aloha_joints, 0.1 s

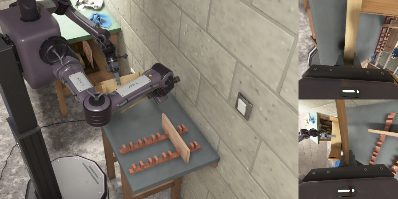R joints 119 100 -118 106 -72 33 -79, 396 -365 299, 18 64 -75, 10 -77 -63, 6. L joints 75 32 -117 80 -29 25 -50, 459 31 71, -15 -63 -77, -18 -75 64, 22. Torso joints 847. Base. Camera -290 -1264 1286, 45 59 -67, 80 -60 0
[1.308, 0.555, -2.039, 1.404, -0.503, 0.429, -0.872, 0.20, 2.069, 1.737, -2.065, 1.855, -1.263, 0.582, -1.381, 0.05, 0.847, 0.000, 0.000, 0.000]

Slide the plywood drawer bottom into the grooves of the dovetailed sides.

[1.304, 0.558, -2.037, 1.405, -0.500, 0.428, -0.866, 0.00, 2.054, 1.792, -2.097, 1.900, -1.205, 0.648, -1.195, 0.00, 0.847, 0.000, 0.000, 0.000]
